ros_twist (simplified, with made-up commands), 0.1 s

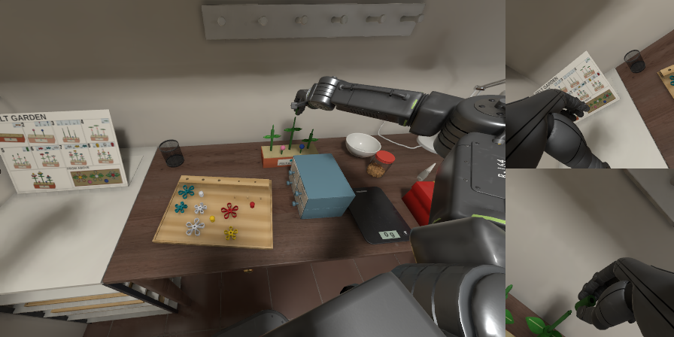R 658 -413 253, 35 -10 -93, 90 -25 36, 6, tips 12 30 104, 20 48 106, 5 49 106, -8 36 48, -18 34 45. L 459 336 353, 0 0 -100, -100 0 0, 81, tips 13 10 103, 18 -89 104, 3 -90 105, -11 -90 102, -24 -88 86. Base. Head -21 46. Camera 128 -29 593, 65 -25 -72, -35 -93 0

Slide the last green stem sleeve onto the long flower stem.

right_twist: {linear: {x: 0.006, y: -0.001, z: -0.024}, angular: {x: 0.00, y: 0.00, z: 0.00}}
right_gripper: {position: 0.000}
right_thumb: {thumb_x: 0.000, thumb_y: 0.000, thumb_z: 0.000}
right_index: {index_x: 0.000, index_y: 0.000, index_z: 0.000}
right_middle: {middle_x: 0.000, middle_y: 0.000, middle_z: 0.000}
right_ring: {ring_x: 0.000, ring_y: 0.000, ring_z: 0.000}
right_little: {little_x: 0.000, little_y: 0.000, little_z: 0.000}
left_twist: {linear: {x: 0.000, y: 0.000, z: 0.000}, angular: {x: 0.00, y: 0.00, z: 0.00}}
left_gripper: {position: 0.081}
left_thumb: {thumb_x: 0.000, thumb_y: 0.000, thumb_z: 0.000}
left_index: {index_x: 0.000, index_y: 0.000, index_z: 0.000}
left_middle: {middle_x: 0.000, middle_y: 0.000, middle_z: 0.000}
left_ring: {ring_x: 0.000, ring_y: 0.000, ring_z: 0.000}
left_little: {little_x: 0.000, little_y: 0.000, little_z: 0.000}
cmd_vel: {linear: {x: 0.000, y: 0.000}, angular: {z: 0.00}}
head: {pan: 0.00, tilt: 0.00}
